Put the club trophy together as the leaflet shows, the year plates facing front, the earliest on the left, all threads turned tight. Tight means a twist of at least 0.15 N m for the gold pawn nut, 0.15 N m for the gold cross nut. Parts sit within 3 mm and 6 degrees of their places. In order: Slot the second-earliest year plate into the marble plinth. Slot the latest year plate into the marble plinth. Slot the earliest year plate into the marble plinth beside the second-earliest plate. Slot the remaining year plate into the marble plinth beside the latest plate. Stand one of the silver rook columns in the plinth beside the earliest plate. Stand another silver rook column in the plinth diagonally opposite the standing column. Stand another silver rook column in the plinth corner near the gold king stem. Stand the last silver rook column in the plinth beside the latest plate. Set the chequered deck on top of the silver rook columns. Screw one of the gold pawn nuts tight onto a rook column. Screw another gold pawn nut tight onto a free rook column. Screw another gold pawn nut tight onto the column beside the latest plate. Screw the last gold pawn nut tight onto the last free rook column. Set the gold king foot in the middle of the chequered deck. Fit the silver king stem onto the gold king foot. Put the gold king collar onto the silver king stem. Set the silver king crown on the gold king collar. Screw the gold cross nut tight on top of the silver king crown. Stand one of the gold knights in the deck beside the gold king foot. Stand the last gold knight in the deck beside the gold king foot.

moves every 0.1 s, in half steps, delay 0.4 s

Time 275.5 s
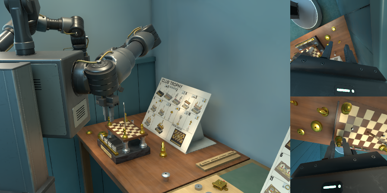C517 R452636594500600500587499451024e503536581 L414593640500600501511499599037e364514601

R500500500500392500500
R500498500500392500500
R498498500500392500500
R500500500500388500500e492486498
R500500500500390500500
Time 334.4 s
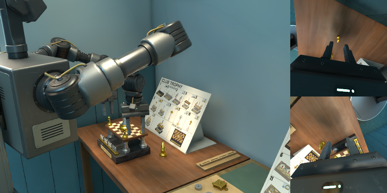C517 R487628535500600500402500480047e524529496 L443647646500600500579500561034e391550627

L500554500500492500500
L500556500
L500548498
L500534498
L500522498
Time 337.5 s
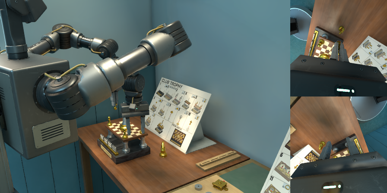C517 R487628535500600500402500480047e523529495 L459621610500600500571500571005e400533619

L536438418500496500500e535446438
L533456428e532466451
L522486451498498500500e525492471
L513502473498498500500
L504506492
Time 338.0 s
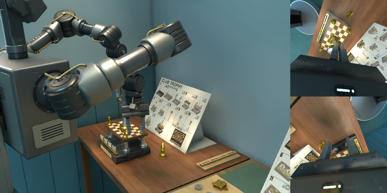C517 R487628535500600500402500480047e523529496 L468603589500600500569500572005e410518606

hold
hold
hold
hold
hold
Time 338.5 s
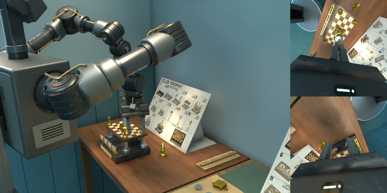C517 R487628535500600500402500480047e523529495 L472600580500600500567500574005e415514598

hold
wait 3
L500504500
L500508500500498500500
L500512500
L502512498
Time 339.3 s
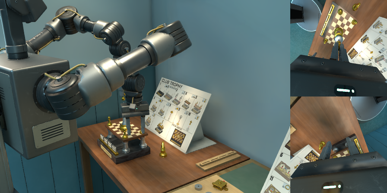C517 R487628535500600500402500480047e523529495 L472600580500600500567500574005e415514599

L500512498
L500512500
L500510500
L500510500
hold
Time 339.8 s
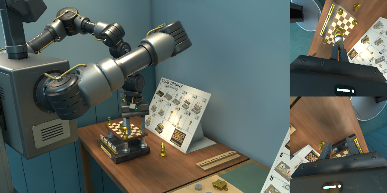C517 R487628535500600500402500480047e523529495 L473603580500600500567500574005e416516599

hold
hold
hold
L500506498500522500500
L500506498500546500500
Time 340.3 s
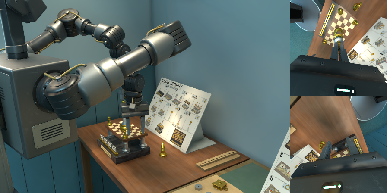C517 R487628535500600500402500480047e523529495 L472604580500600500567500575005e416517599

L502506498500574500500
L502506498500594500500e499482488
L502506498500604500500
L502506498500608500500
L502506498500606500500
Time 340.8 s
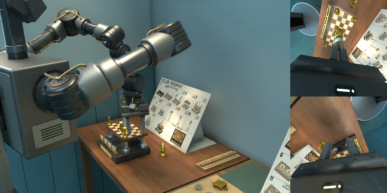C517 R487628535500600500402500480047e523529495 L472604580500600500581500558005e416516599

L502506498500608500500e499480482
L502506498500608500500
L502506498500606500500
L502506498500608500500
L502506498500608500500e503480478
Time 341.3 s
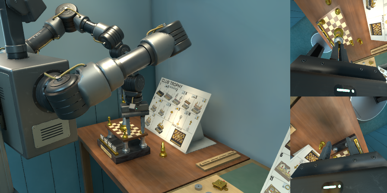C517 R487628535500600500402500480047e523529496 L472604580500600500595500469005e416511596

L502506498500608500500e503488484
L502506498500608500500
L502506498500608500500e502502500
L502506498500608500500e504504502
L502506498500606500500e504506504
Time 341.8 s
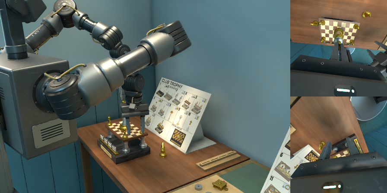C517 R487628535500600500402500480047e523529495 L472604580500600500529500404005e416506591

L502506498500604500500e504504500
L502506498500586500500
L502506498500562500528e504502498
hold
L502506498500500500500
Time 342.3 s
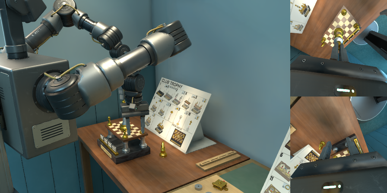C517 R487628535500600500402500480047e524529496 L472604580500600500439500421005e416505590

L502504498500486500500
L500500500500482500500
L498498500500482500500
L498498500500476500500
L500500500500446500500
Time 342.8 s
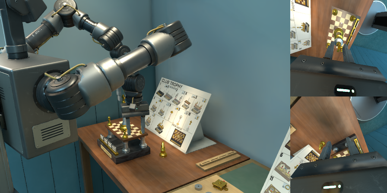C517 R487628535500600500402500480047e523529495 L473605580500600500418500443033e416505590

L500502500500414500500
L500502500500396500500
L500500500500392500500
L500500500500390500500
L500500500500394500500
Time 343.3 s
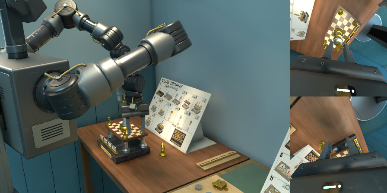C517 R487628535500600500402500480047e523529495 L472605580500600500440500420033e416507592

L500500498500394500500
L500500498500392500500e502516510
L500500500500392500500
L500500500500392500500
L500500500500392500500
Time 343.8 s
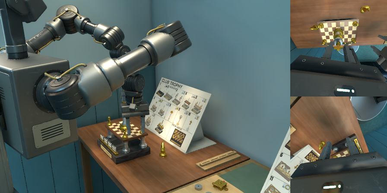C517 R487628535500600500402500480047e524529496 L472605580500600500533500406033e416513597

L500500500500392500500e502504500
L500502500500392500500
L500500498500394500467e500498498
L498500498500414500500
L498500500500442500500
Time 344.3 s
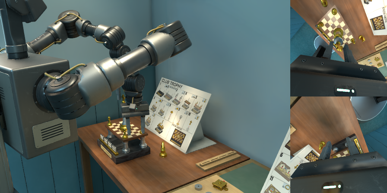C517 R487628535500600500402500480047e524529496 L473605580500600500597500474033e417518601

L500500500500488500500
L500500502500532500500
L500500502500572500500e500482490
L500500502500596500500
L500500502500608500500
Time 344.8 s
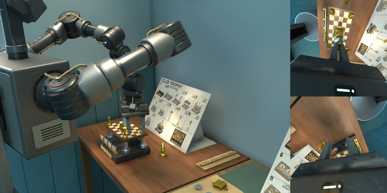C517 R487628535500600500402500480047e523529495 L472606580500600500589500546006e417519601

L502500502500608500500
L502500502500610500500e499476482
L502500502500604500500
L502500502500580500500
L504500500500554500500
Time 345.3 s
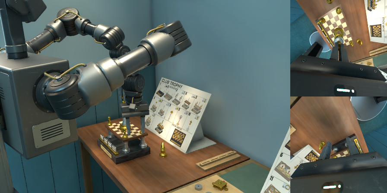C517 R487628535500600500402500480047e524529496 L472606580500600500593500464005e416515598

L504500500500540500500
L504500500500536500500
L504500500500536500500
L504500500500542500500
L504500500500566500500
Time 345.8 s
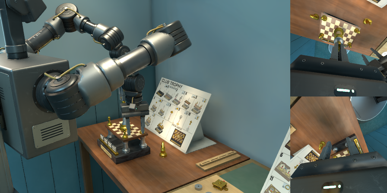C517 R487628535500600500402500480047e523529496 L472606580500600500556500417005e416511596

L504500500500590500500e501480478
L504500500500604500500
L504500498500608500500
L504500498500610500500e502492492
L504500498500604500500
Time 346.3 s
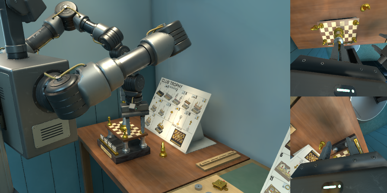C517 R487628535500600500402500480047e523529496 L472606580500600500512500401005e416509594

L504500496500572500500
L504500496500540500500e502502500
L504500496500524500500
L504500496500518500500e502508506
L504500496500518500500
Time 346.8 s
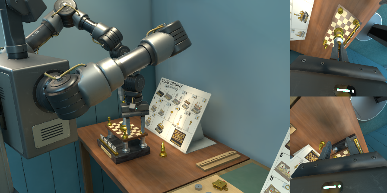C517 R487628535500600500402500480047e523529495 L472606580500600500428500431005e416505590

L504500496500518500500
hold
hold
hold
L502500498
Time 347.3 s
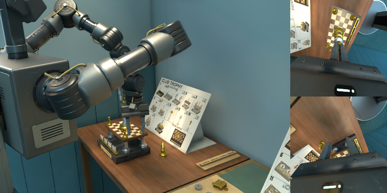C517 R487628535500600500402500480047e524529496 L472606580500600500415500447005e416506591

hold
hold
hold
R500500500 L502500496500478500528
L504500496500454500500
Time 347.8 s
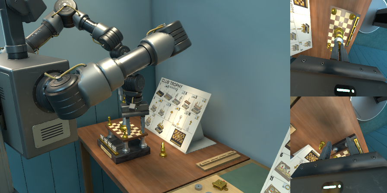C517 R487628535500600500402500480047e524529496 L472606580500600500414500450005e416506591

L504500496500426498500
L502500498500404500500
L500498500500394500500
L498500500500392500500
L498500500500392500500e501516514
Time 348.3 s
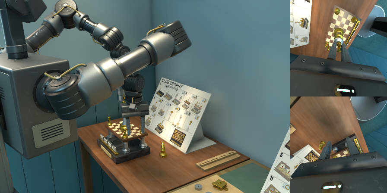C517 R487628535500600500402500480047e523529496 L472606580500600500426500432022e416507591

L500500500500390500500
L500498498500392500500
L500500498500394500500
L500500500500394500500
L500500500500392500500
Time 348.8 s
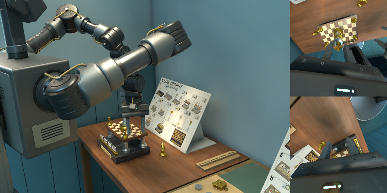C517 R487628535500600500402500480047e523529496 L473605580500600500524500403033e416513597

L500498500500392500500e500510506
L498498500500392500500e500496496
L498498500500392500500
L500500498500396500467e502496496
L500500500500412500500
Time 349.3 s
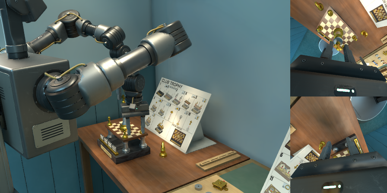C517 R487628535500600500402500480047e523529496 L473605580500600500590500456033e417518600

L500498500500440500500
L500500500500488500500
L500500500500534500500e500488492
L500500500500572500500
L500500500500596500500
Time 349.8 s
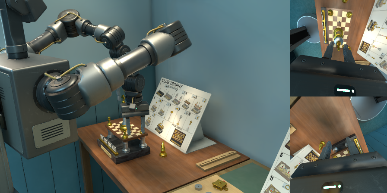C517 R487628535500600500402500480047e523529496 L472605580500600500591500541023e417517600

L500500500500606500500
L502500500500608500500e499476482
L502500500500608500500
L502500500500610500500
L502500500500608500500
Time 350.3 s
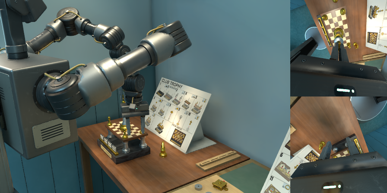C517 R487628535500600500402500480047e523529496 L472605580500600500600500493005e416515599

L502500500500608500500
L502500500500606500500e501476478
L504500500500608500500
L504500498500608500500
L504500498500610500500e502492490
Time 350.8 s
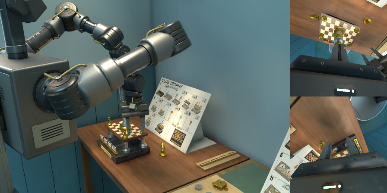C517 R487628535500600500402500480047e523529496 L472605580500600500549500413005e416510595

L504500498500608500500
L504500498500604500500e500502500
L502500498500586500500
L502500496500560500528
L502500496500514500500
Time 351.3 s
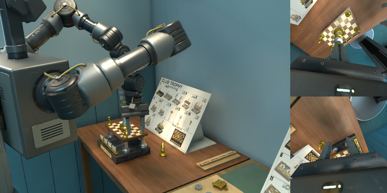C517 R487628535500600500402500480047e523529496 L472605580500600500455500411005e416505590

L502500496500468500500
L500500500500428500500
L500500502500404500500
L500500502500392500500
L500500500500392500500
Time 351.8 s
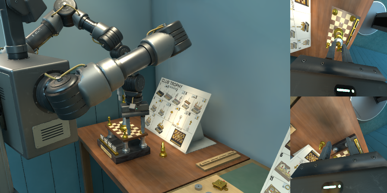C517 R487628535500600500402500480047e523529495 L472605580500600500419500441028e416505590

L500500500500392500500
L500500500500394500500
L498500500500390500500e503518514
L498500500500392500500
L500500500500392500500
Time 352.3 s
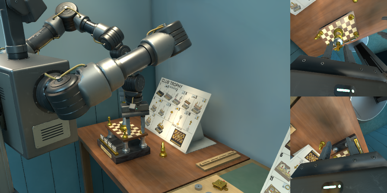C517 R487628535500600500402500480047e523529495 L473605580500600500503500400033e416511596

L500500500500392500500
L500500500500392500500
L500500500500392500500e504512504
L500500500500390502500e502498496
L500500498500396500467
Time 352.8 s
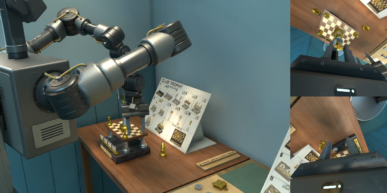C517 R487628535500600500402500480047e523529496 L473605580500600500580500440033e416515599

L500500498500414500500e500500500
L498500500500440500500e500490494
L498498500500488500500
L500498500500534500500
L500500500500572500500
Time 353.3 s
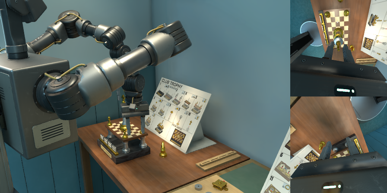C517 R487628535500600500402500480047e523529496 L473605580500600500595500530022e417518600

L500500500500596500500
L502500500500606500500
L502500500500608500500
L502500500500608500500
L502500500500608500500
